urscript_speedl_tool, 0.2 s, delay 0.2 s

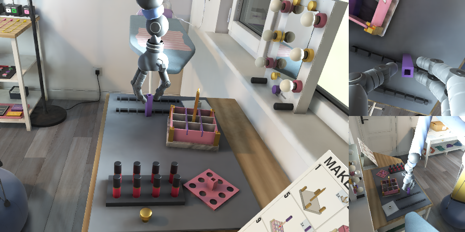R -42 483 977, -3 100 -1, -91 -3 -41, 33, tips 0 -29 176, 15 27 178, -15 27 178. Base. Camera 1337, 5 50 87, 99 -11 0

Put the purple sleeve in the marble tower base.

speedl(in_tool([0.000, 0.000, 0.000, 0.00, 0.00, 0.00]), a=5)
rq_move(214)
set_thumb([0.000, 0.010, 0.000])
set_index([0.000, -0.013, 0.000])
set_middle([0.000, -0.013, 0.000])
set_base([0.000, 0.000, 0.00])
